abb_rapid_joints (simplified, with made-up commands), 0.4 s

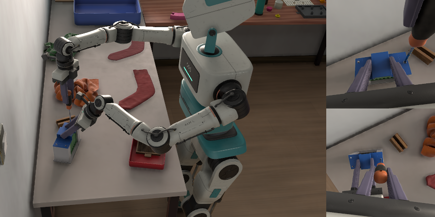R joints 96 12 -85 43 -91 98 71, 620 -152 251, 0 0 -100, -64 -77 0, 31. L joints 65 3 -75 68 -145 60 42, 647 -92 118, 60 -29 -75, -43 -90 0, 48. Torso joints 391. Base. Camera 732 1296 1403, -27 -72 -64, -95 30 7
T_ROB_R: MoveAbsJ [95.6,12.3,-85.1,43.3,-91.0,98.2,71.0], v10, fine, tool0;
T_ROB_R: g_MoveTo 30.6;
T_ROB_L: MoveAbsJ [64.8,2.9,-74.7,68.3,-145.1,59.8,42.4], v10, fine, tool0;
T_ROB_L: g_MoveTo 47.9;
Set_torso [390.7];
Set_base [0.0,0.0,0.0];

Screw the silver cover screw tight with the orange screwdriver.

T_ROB_R: MoveAbsJ [95.2,12.3,-85.0,42.9,-90.9,98.0,90.6], v10, fine, tool0;
T_ROB_R: g_MoveTo 20.7;
T_ROB_L: MoveAbsJ [64.8,2.9,-74.6,68.4,-145.0,59.8,42.4], v10, fine, tool0;
T_ROB_L: g_MoveTo 41.5;
Set_base [0.1,0.0,0.0];
